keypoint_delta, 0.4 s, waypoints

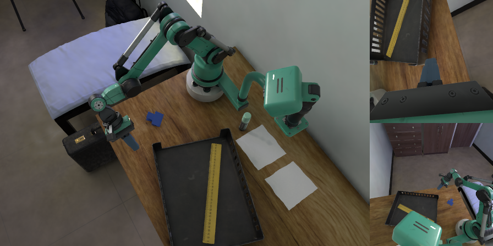R -152 845 321, 47 79 -39, -85 29 -44, 0. Camera 938, 0 91 43, 100 0 0

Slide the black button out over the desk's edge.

R461517541484499480484507503
